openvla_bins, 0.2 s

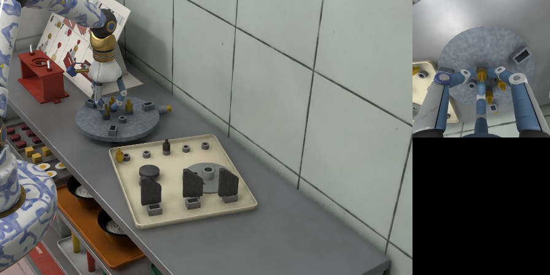R -284 -90 1948, -4 85 53, 29 -49 82, 26, tips 0 -21 147, 18 11 147, -18 10 146. Base. Camera 1040, 4 -85 -53

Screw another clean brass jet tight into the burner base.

128 128 128 131 60 85 47 128 128 128 128 128 128 128 128 128 128 128 128
